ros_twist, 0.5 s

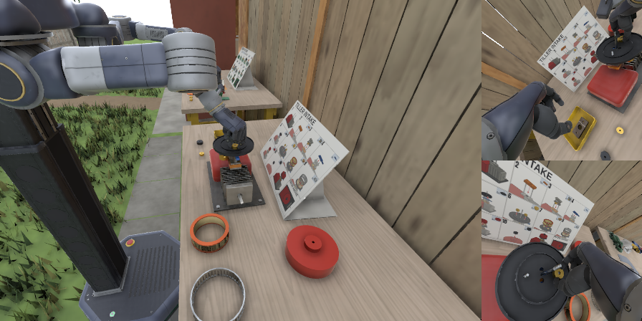R 502 -24 220, 0 1 -100, 86 -51 0, 8, tips 14 30 124, 15 63 125, 7 43 65, -9 41 57, -21 40 53. L 458 312 322, 0 0 -100, -91 41 0, 22, tips 15 -21 124, 16 -72 125, 6 -43 74, -10 -40 66, -21 -40 59. Base. Camera 380 -688 606, 18 81 -56, 98 -20 1

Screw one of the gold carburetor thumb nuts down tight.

right_twist: {linear: {x: -0.003, y: -0.001, z: 0.000}, angular: {x: 0.00, y: 0.00, z: -0.77}}
right_gripper: {position: 0.000}
right_thumb: {thumb_x: 0.002, thumb_y: 0.001, thumb_z: 0.000}
right_index: {index_x: 0.000, index_y: 0.003, index_z: 0.002}
right_middle: {middle_x: 0.000, middle_y: 0.004, middle_z: -0.004}
right_ring: {ring_x: -0.001, ring_y: 0.005, ring_z: -0.002}
right_little: {little_x: -0.001, little_y: 0.003, little_z: -0.002}
left_twist: {linear: {x: 0.000, y: 0.000, z: 0.000}, angular: {x: 0.00, y: 0.00, z: 0.00}}
left_gripper: {position: 0.022}
left_thumb: {thumb_x: 0.000, thumb_y: 0.000, thumb_z: 0.000}
left_index: {index_x: 0.000, index_y: 0.000, index_z: 0.000}
left_middle: {middle_x: 0.000, middle_y: 0.000, middle_z: 0.000}
left_ring: {ring_x: 0.000, ring_y: 0.000, ring_z: 0.000}
left_little: {little_x: 0.000, little_y: 0.000, little_z: 0.000}
cmd_vel: {linear: {x: 0.000, y: 0.000}, angular: {z: 0.000}}
